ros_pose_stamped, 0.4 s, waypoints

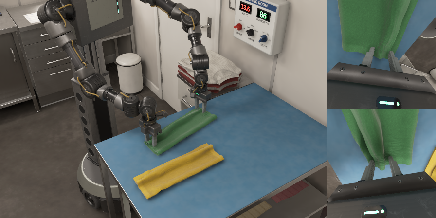R 558 -160 847, 0 0 -100, 100 -7 0, 40. L 572 214 845, 0 0 -100, -100 6 0, 40. Base. Camera 1515 -1043 1959, -57 58 -58, 74 68 -4
right_pose: {position: {x: 0.5579, y: -0.1599, z: 0.8468}, orientation: {x: 0.731, y: 0.683, z: -0.003, w: 0.000}}
right_gripper: {position: 0.0396}
left_pose: {position: {x: 0.5719, y: 0.2140, z: 0.8455}, orientation: {x: -0.685, y: 0.728, z: 0.000, w: 0.002}}
left_gripper: {position: 0.0399}
base: {forward: 0.0000, left: 0.0000, turn_left: 0.000}

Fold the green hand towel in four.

right_pose: {position: {x: 0.5516, y: -0.1591, z: 0.8570}, orientation: {x: 0.730, y: 0.683, z: -0.003, w: -0.001}}
right_gripper: {position: 0.0438}
left_pose: {position: {x: 0.5661, y: 0.2142, z: 0.8567}, orientation: {x: -0.685, y: 0.729, z: -0.003, w: 0.004}}
left_gripper: {position: 0.0441}
base: {forward: 0.0001, left: 0.0000, turn_left: 0.000}
